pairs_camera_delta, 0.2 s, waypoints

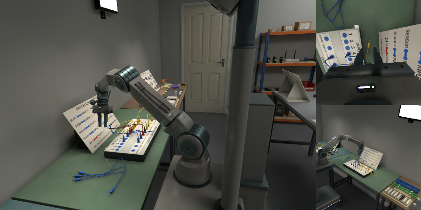R -332 121 1144, -2 100 10, -96 -4 26, 27. Base. Camera 639, -5 -95 -32

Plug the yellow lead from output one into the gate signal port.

position x=+1 y=+13 z=+7 rotation rx=+0.0 ry=+0.0 rz=+0.0
